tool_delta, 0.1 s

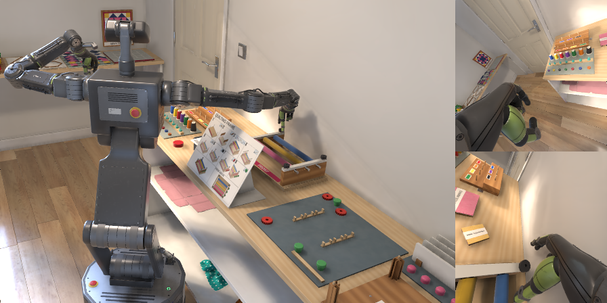R 337 914 2201, 0 100 -1, 2 1 100, 96, tips 15 -12 123, 23 105 124, 6 103 125, -10 40 66, -21 39 59. L -639 689 2198, 1 100 0, -30 0 -96, 16, tips 17 -26 107, 17 -69 108, 6 -44 74, -10 -40 66, -22 -39 60. Base. Camera 1857, 3 44 90, 100 -6 0

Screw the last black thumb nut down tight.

R500500503500500500477t500516501i500485501m500487500r500500499l500500499 L500500500500500500501t500500500i500500500m500500500r500501500l501500500 B500500500
